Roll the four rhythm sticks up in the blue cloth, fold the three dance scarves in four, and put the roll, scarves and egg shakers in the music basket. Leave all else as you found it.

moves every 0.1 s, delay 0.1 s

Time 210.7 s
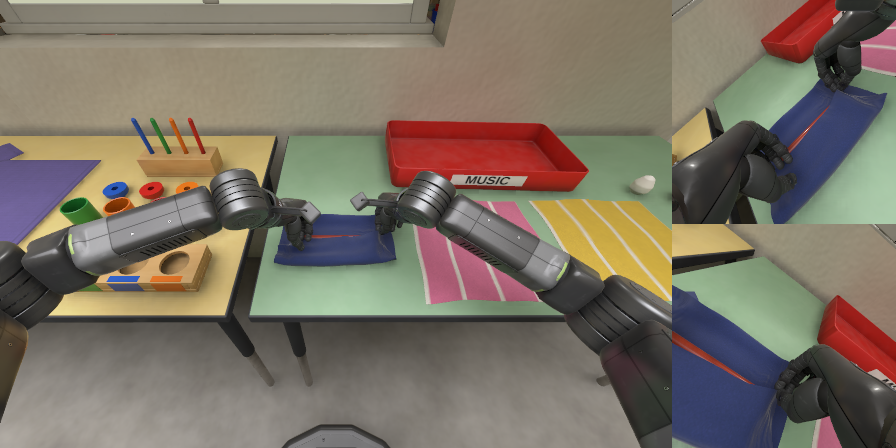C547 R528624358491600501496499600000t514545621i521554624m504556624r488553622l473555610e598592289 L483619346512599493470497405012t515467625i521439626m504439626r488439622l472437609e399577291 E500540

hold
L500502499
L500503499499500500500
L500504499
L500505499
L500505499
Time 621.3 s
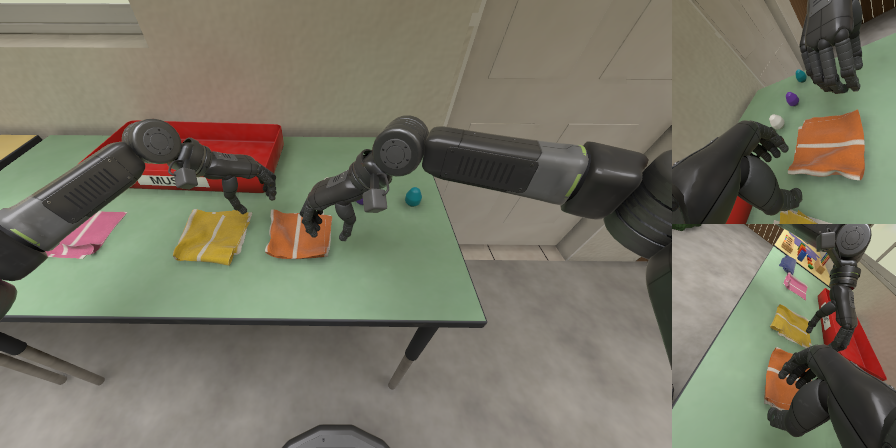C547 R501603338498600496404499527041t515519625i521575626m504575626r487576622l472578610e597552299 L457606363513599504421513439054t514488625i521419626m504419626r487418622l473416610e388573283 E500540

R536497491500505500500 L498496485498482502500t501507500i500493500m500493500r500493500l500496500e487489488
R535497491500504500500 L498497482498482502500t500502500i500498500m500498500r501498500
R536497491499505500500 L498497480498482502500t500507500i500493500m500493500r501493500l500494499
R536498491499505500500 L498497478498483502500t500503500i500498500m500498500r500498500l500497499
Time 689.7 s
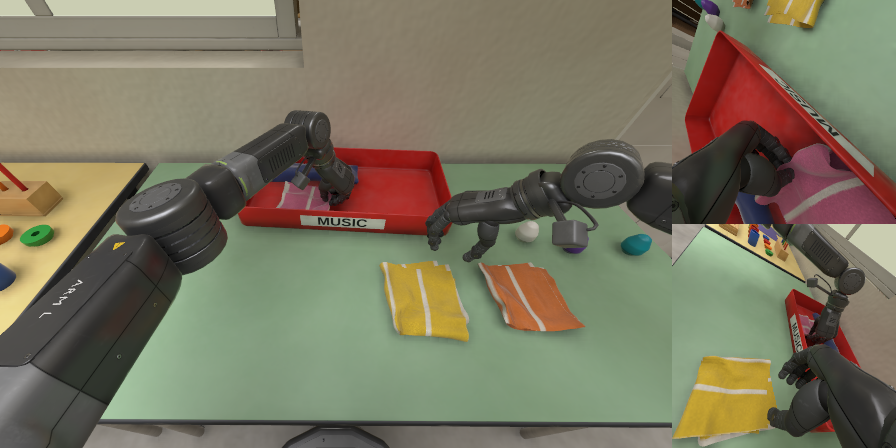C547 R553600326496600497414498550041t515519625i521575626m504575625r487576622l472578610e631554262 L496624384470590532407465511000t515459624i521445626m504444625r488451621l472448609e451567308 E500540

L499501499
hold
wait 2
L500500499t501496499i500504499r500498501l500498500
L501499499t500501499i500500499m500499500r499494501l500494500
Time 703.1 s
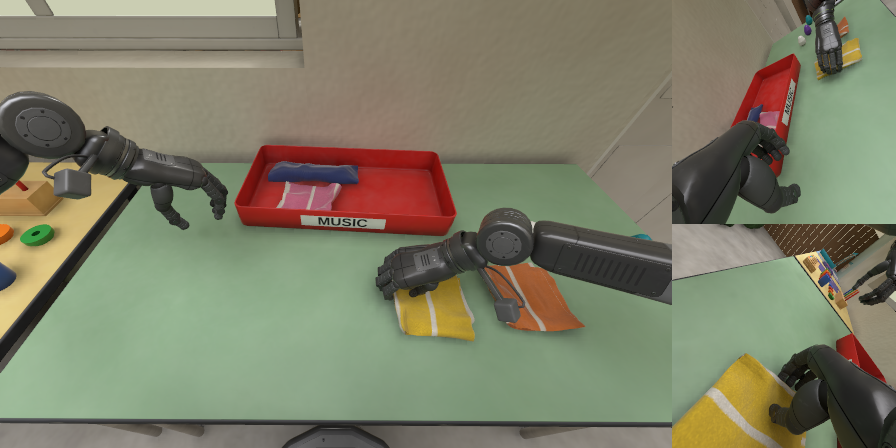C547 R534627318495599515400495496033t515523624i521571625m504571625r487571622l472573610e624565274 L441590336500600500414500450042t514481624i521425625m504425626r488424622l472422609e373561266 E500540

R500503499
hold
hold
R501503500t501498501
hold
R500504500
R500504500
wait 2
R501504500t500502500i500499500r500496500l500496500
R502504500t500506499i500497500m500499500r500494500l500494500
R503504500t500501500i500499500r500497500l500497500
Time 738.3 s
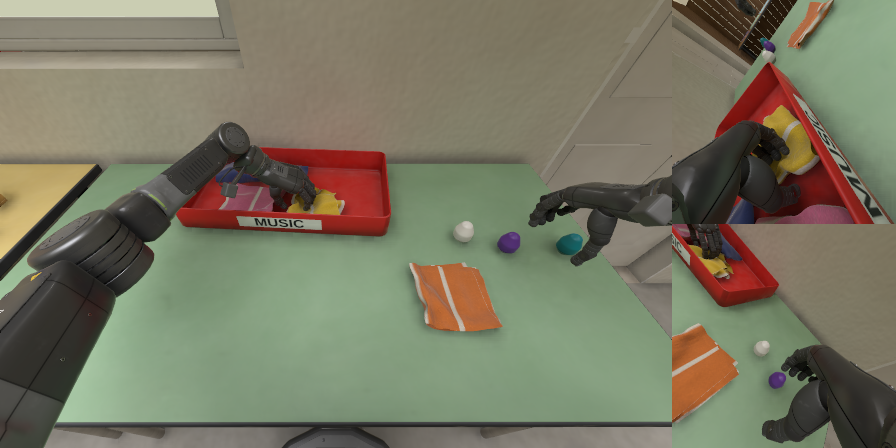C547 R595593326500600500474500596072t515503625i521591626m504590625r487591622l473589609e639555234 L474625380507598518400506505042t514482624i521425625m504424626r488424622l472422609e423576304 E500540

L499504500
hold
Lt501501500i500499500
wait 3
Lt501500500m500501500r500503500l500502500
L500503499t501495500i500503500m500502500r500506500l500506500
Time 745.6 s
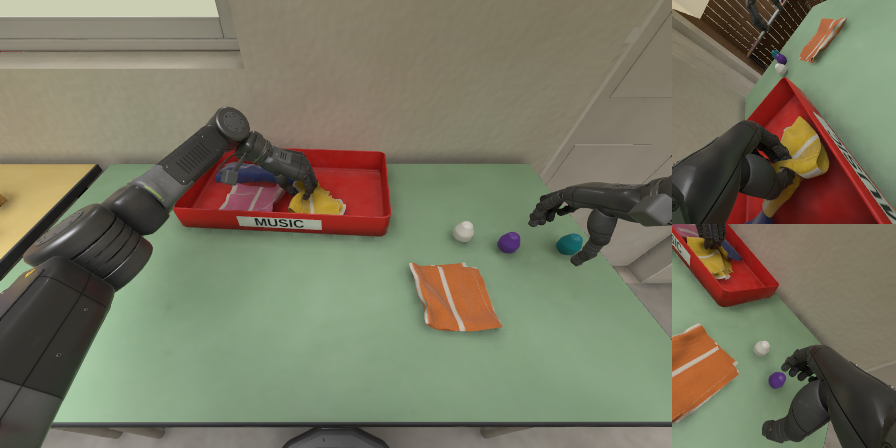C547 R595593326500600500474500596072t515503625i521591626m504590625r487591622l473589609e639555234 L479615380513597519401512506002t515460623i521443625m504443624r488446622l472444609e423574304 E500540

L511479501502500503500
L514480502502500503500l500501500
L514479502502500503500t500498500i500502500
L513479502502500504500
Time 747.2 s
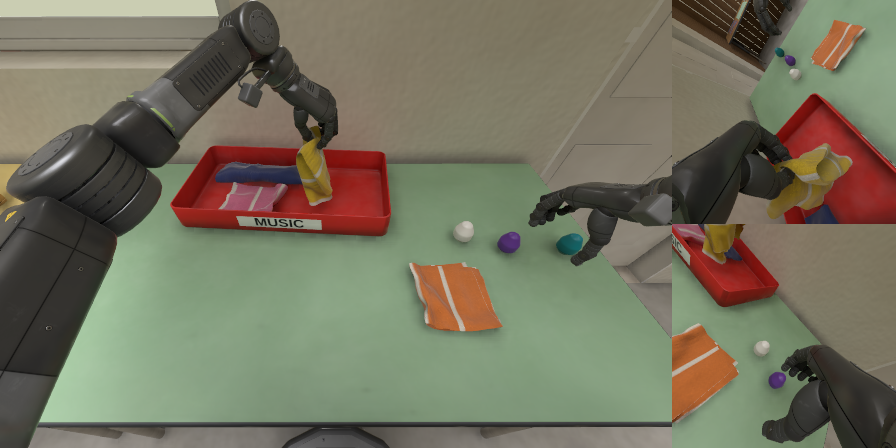C547 R595593326500600500474500596072t515503625i521591626m504590625r487591622l473589609e639555234 L490580383492596528401490506001t515460623i521443625m504444625r488448622l472446609e435550309 E500540

L499497500
hold
hold
hold
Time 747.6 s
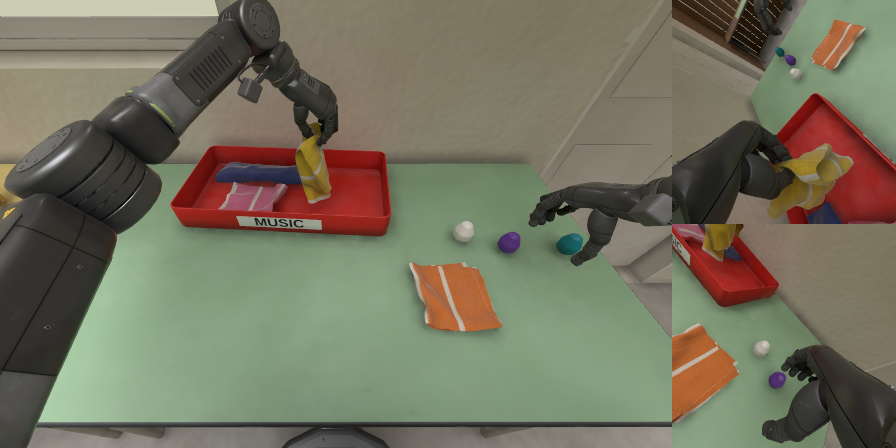C547 R595593326500600500474500596072t515503625i521591626m504590625r487591622l473589609e639555234 L490579383491596528401489506001t515460623i521443625m504444625r488448622l472446609e436549309 E500540

hold
hold
hold
hold
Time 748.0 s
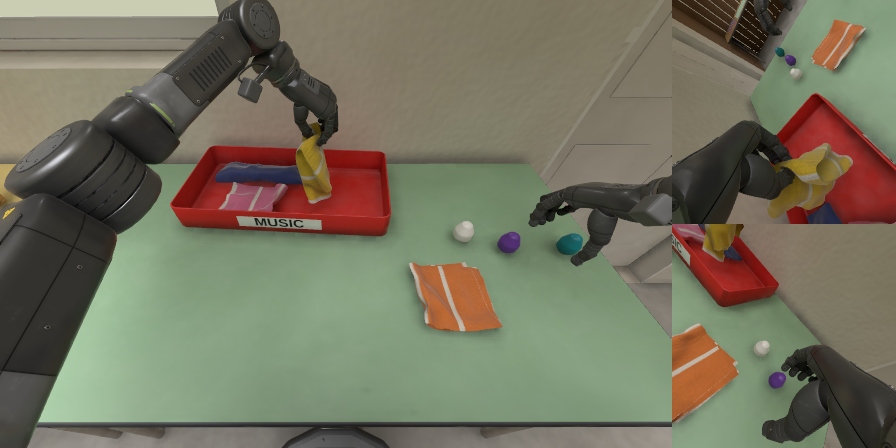C547 R595593326500600500474500596072t515503625i521591626m504590625r487591622l473589609e639555234 L490579383492596528401489506001t515460623i521443625m504444625r488448622l472446609e436549309 E500540

hold
hold
hold
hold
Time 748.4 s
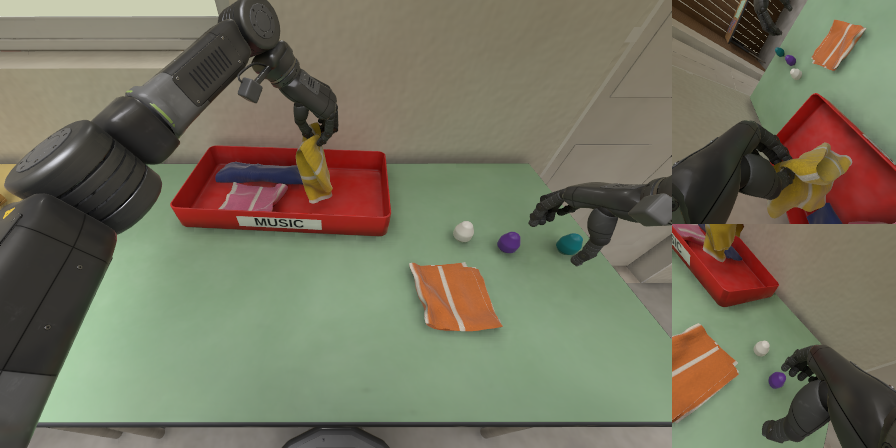C547 R595593326500600500474500596072t515503625i521591626m504590625r487591622l473589609e639555234 L490579383492596528401489506001t515460623i521443625m504444625r488448622l472446609e436549309 E500540

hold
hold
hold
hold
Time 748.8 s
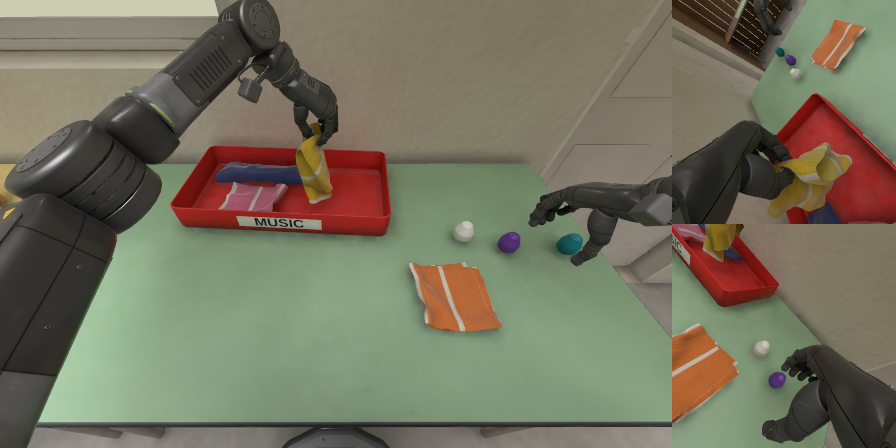C547 R595593326500600500474500596072t515503625i521591626m504590625r487591622l473589609e639555234 L490579383492596528401489506001t515460623i521443625m504444625r488448622l472446609e436549309 E500540

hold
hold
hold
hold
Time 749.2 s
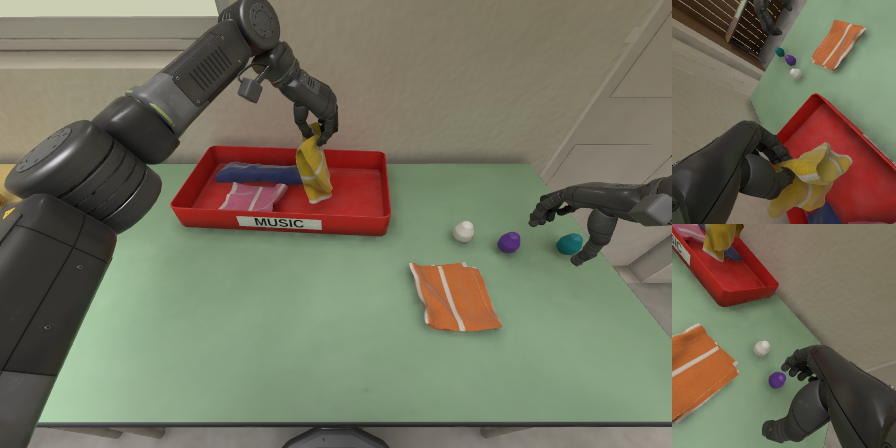C547 R595593326500600500474500596072t515503625i521591626m504590625r487591622l473589609e639555234 L490579383492596528401489506001t515460623i521443625m504444625r488448622l472446609e436549309 E500540

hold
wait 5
L492501498500500501500
L484501498
L476502498500500502500
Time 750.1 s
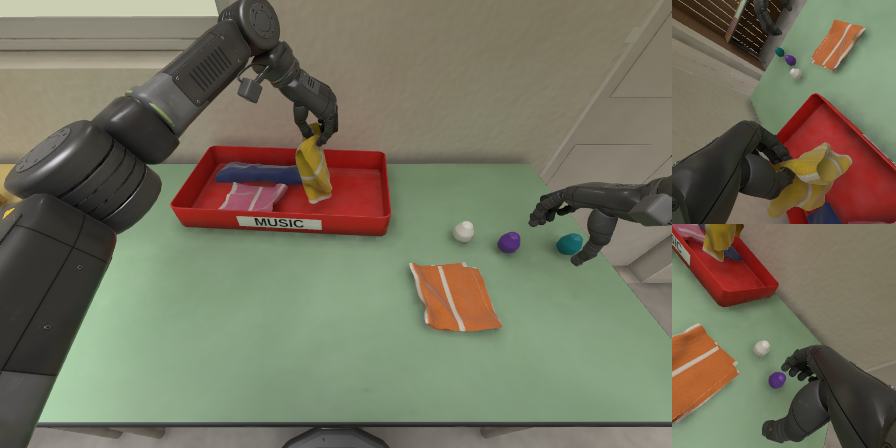C547 R595593326500600500474500596072t515503625i521591626m504590625r487591622l473589609e639555234 L489579383491595528401489506001t515460623i521443625m504444625r488448622l472446609e435549309 E500540

L474502497500500502500
L473503497500500503500e481498496
L472503497500500503500
L473504498500500504500
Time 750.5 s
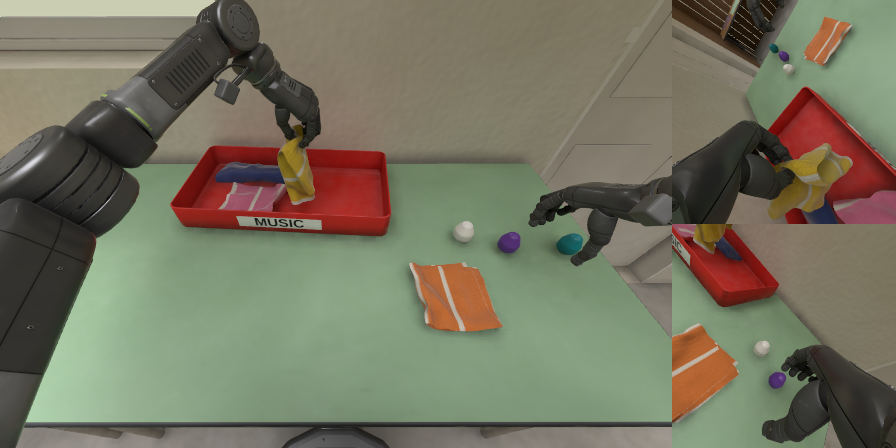C547 R595593326500600500474500596072t515503625i521591626m504590625r487591622l473589609e639555234 L479580382488595528401486506001t515460623i521443625m504444625r488448622l472446609e428550307 E500540

L474506498500500504500
L475507498500500504500
L476508497500500504500
L480509498500500504500
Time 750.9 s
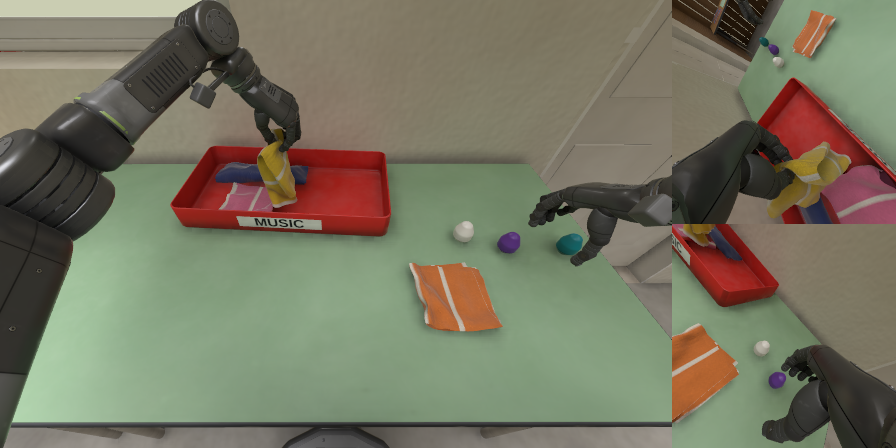C547 R595593326500600500474500596072t515503625i521591626m504590625r487591622l473589609e639555234 L469582382483594529402481506001t515460623i521443625m504444625r488448622l472446609e422550306 E500540

L485511498500500504500
L492512499
L498512499
L502512499
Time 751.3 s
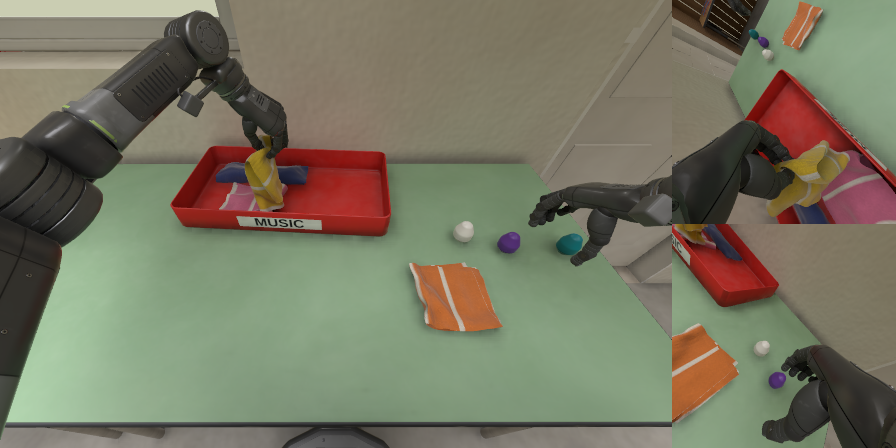C547 R595593326500600500474500596072t515503625i521591626m504590625r487591622l473589609e639555234 L462587381478593528403476506001t515460623i521443625m504444625r488448622l472446609e419553305 E500540

L503511499
L504512499
L506511499
L511510499
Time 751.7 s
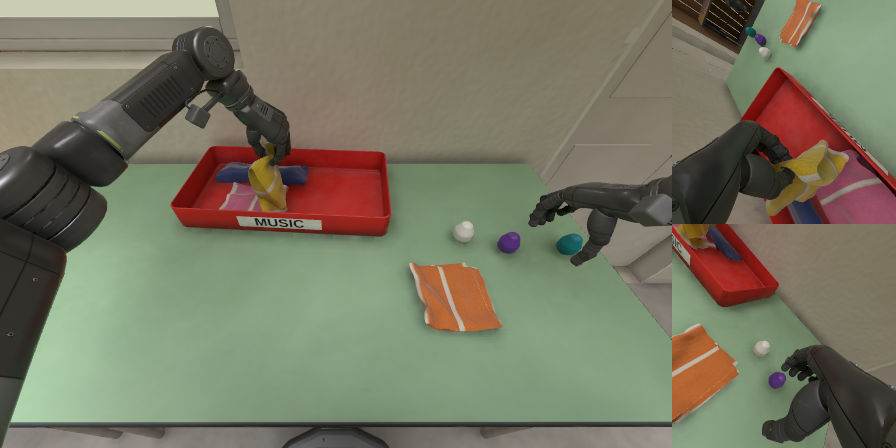C547 R595593326500600500474500596072t515503625i521591626m504590625r487591622l473589609e639555234 L464591381478593528403476506001t515460623i521443625m504444625r488448622l472446609e419555305 E500540

L516509499
L519510498
L519510498
L517510498
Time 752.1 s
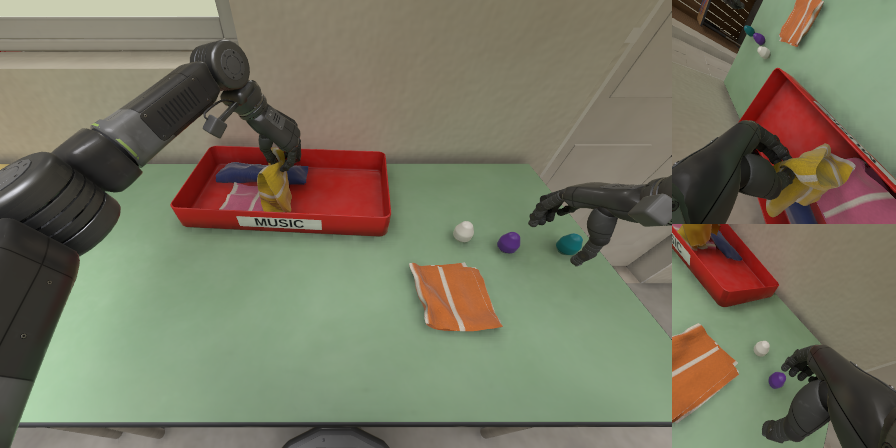C547 R595593326500600500474500596072t515503625i521591626m504590625r487591622l473589609e639555234 L469595381478593528403476506001t515460623i521443625m504444625r488448622l472446609e421557306 E500540

L516510499e508501502
L514510499
L514509498
L513510498
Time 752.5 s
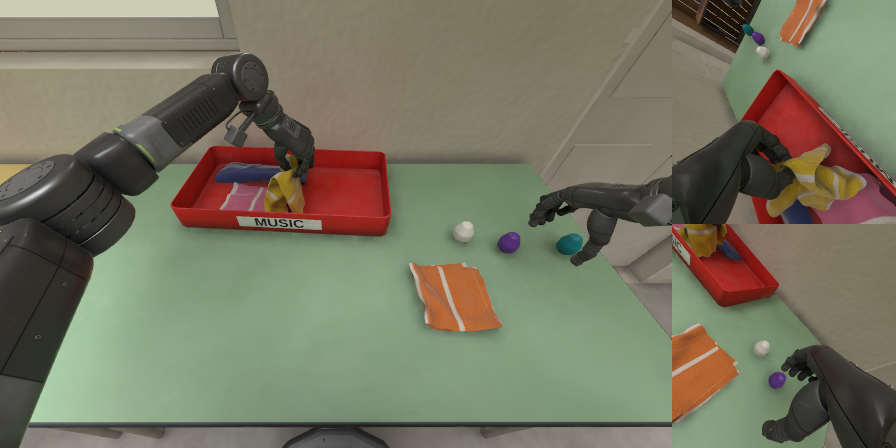C547 R595593326500600500474500596072t515503625i521591626m504590625r487591622l473589609e639555234 L476599381478593528403476506001t515460623i521444625m504444625r488448622l472446609e425558307 E500540

L511511498
L510513499
L510513498
L509513498
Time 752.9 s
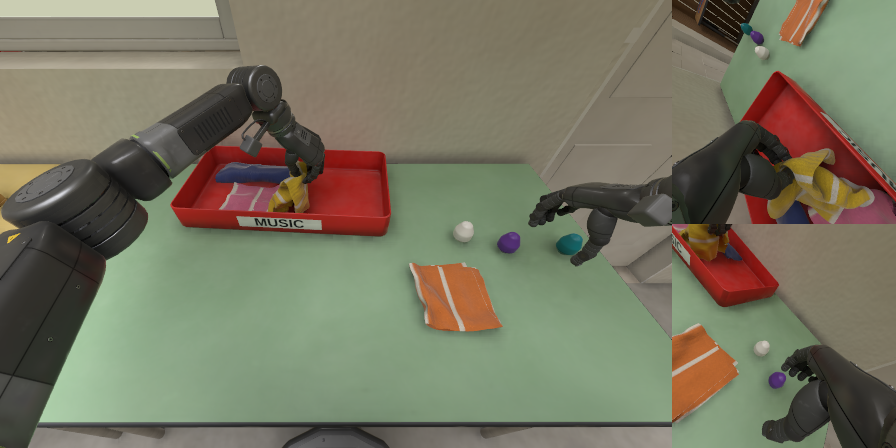C547 R595593326500600500474500596072t515503625i521591626m504590625r487591622l473589609e639555234 L482604380478593528403476506001t515460623i521444625m504444625r488448622l472446609e428561308 E500540

L508514498
L507514499
L506513499
L504511499
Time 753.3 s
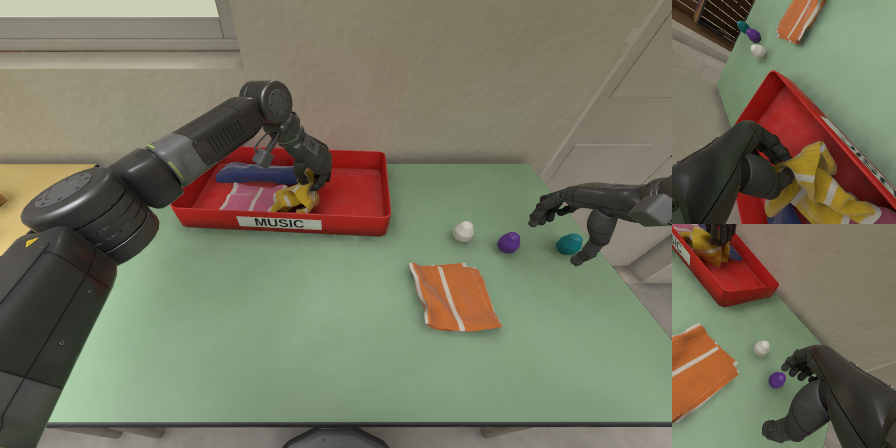C547 R595593326500600500474500596072t515503625i521591626m504590625r487591622l473589609e639555234 L485609380478593528403476506001t515460623i521444625m504444625r488448622l472446609e430563308 E500540

L503509499
hold
L500502499
hold
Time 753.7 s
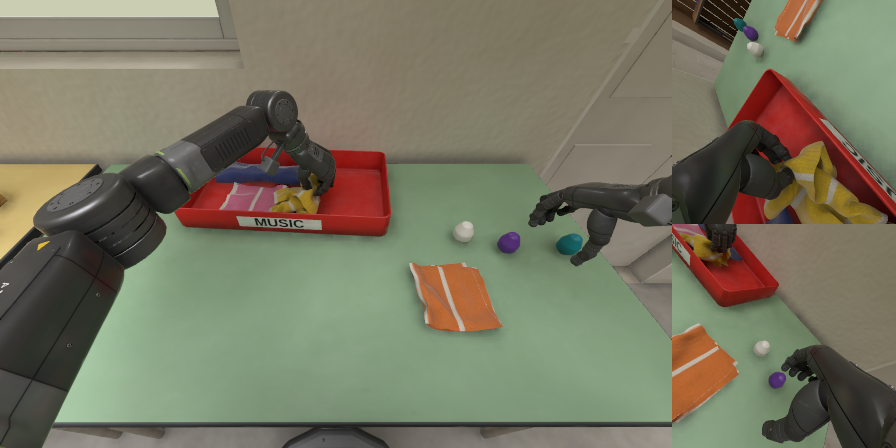C547 R595593326500600500474500596072t515503625i521591626m504590625r487591622l473589609e639555234 L487612380478593528403476506001t515460623i521444625m504444625r488448622l472446609e431565308 E500540

hold
L496496500
L493492500
L490487500
L488484500
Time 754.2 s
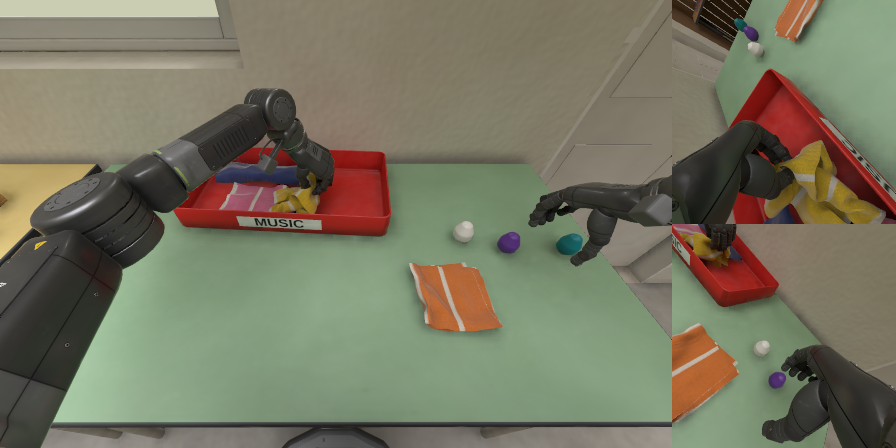C547 R595593326500600500474500596072t515503625i521591626m504590625r487591622l473589609e639555234 L485610380478593528403476506001t515460623i521444625m504444625r488448622l472446609e430564308 E500540

L488480500
L488478500
L488476501501500499500e492486499
L488474501501499499500
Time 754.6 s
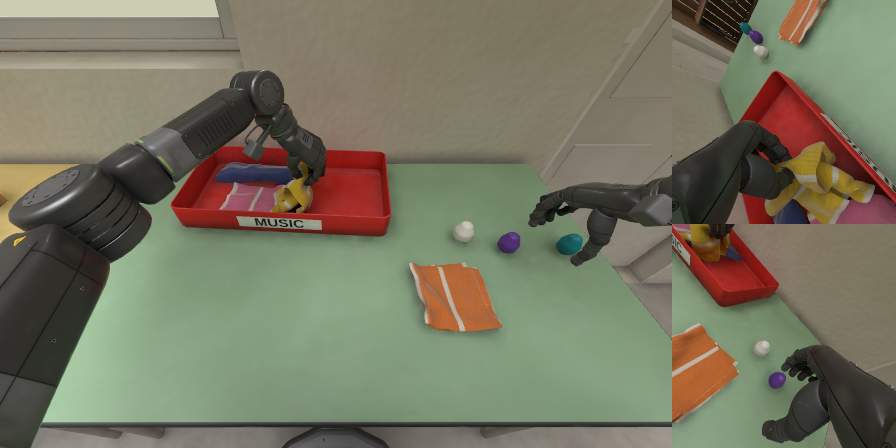C547 R595593326500600500474500596072t515503625i521591626m504590625r487591622l473589609e639555234 L481603380479593528403476506001t515460623i521444625m504444625r488448622l472446609e427561307 E500540

L490471501500498498500
L491470501499498498500
L493469500499498498500
L495467499500497498500
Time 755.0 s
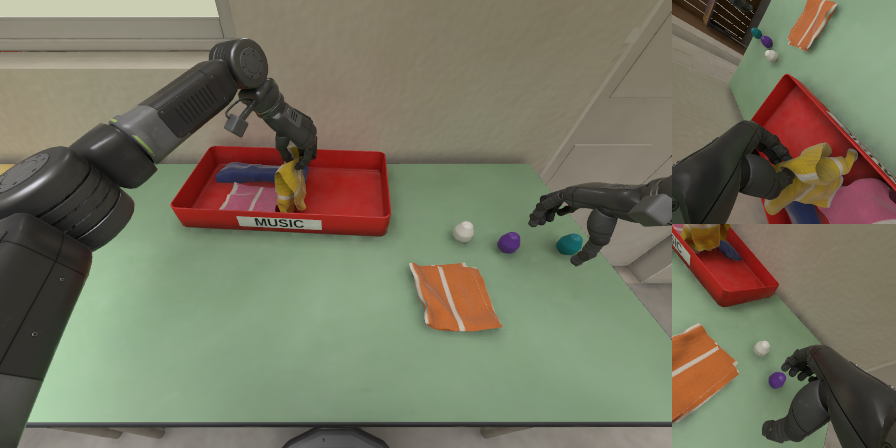C547 R595593326500600500474500596072t515503625i521591626m504590625r487591622l473589609e639555234 L477591381480594528402478504001t515460623i521444625m504444625r488448622l472446609e425555307 E500540

L498462498500495497500
L500459496499494496500
L502463495499494496500e500479498
L502471493499493496500
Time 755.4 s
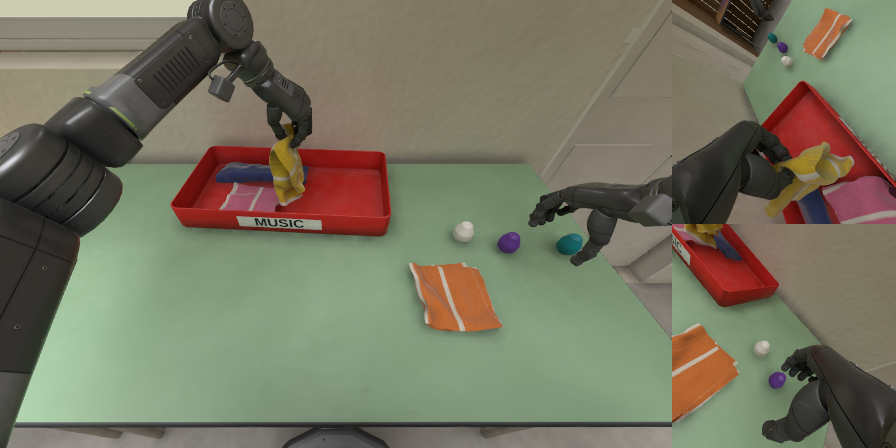C547 R595593326500600500474500596072t515503625i521591626m504590625r487591622l473589609e639555234 L476576381483595527402482498001t515460623i521444625m504444625r488448622l472446609e426548307 E500540

L503483491499490497500
L505492487498486498500
L507499482497483499500
L509500478497482498500t500496499i500502499
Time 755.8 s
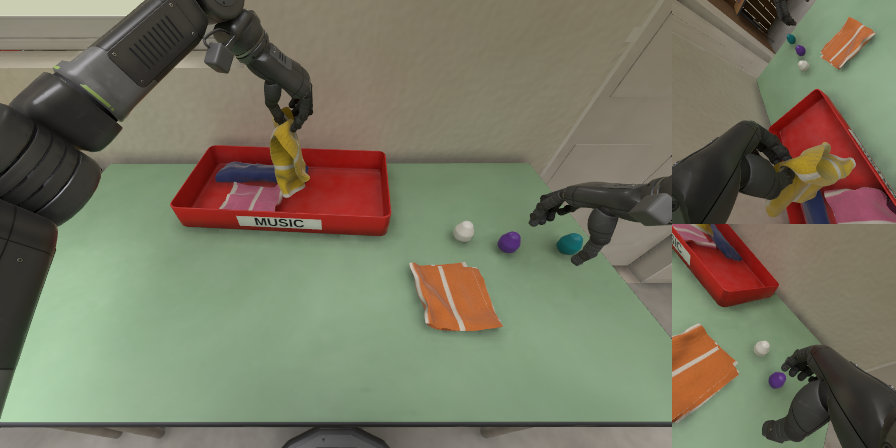C547 R595593326500600500474500596072t515503625i521591626m504590625r487591622l473589609e639555234 L478568376483596521403486482001t515460623i521444625m504444625r488448622l472446609e421544305 E500540

L511500473497482498500t501495498i500503499
L511500470497482498500t501493498i500504499m500502499
L512499467497482499500t501492498i499505499
L513500466496481499500t501491497
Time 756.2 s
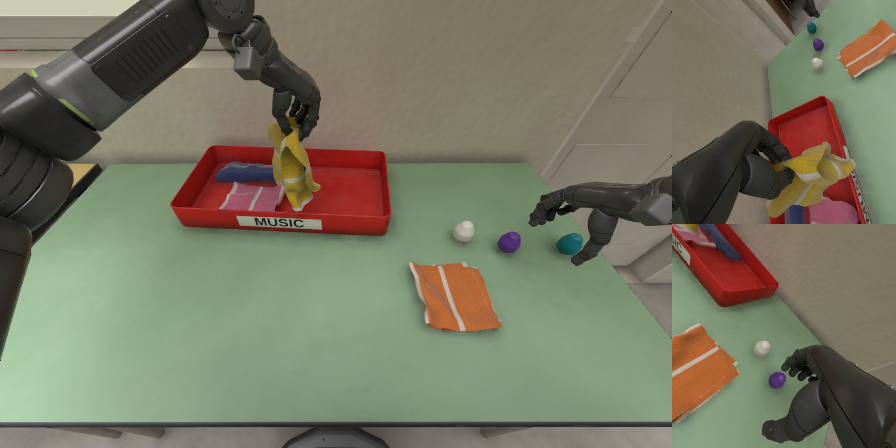C547 R595593326500600500474500596072t515503625i521591626m504590625r487591622l473589609e639555234 L483568365480597513410487459001t515460623i521444625m504444625r488448622l472446609e415543302 E500540

L513500466496481498500t501489496i499507498m500503499e494491496
L513500467496482498500m500504499r500501500l500501500e495491496
L512500468496482498500e498490497
L512501468496482499500t502489496
